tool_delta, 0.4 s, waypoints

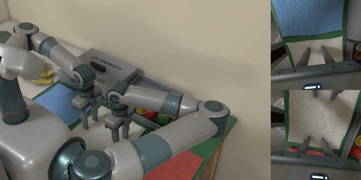R -56 1031 896, 0 100 0, 58 0 81, 49. L -191 1028 997, 0 100 0, 58 0 81, 49. Base. Camera 1048, 0 65 76, 100 0 0

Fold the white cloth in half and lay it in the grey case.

R500500506 L500500506500500500500 B500500500
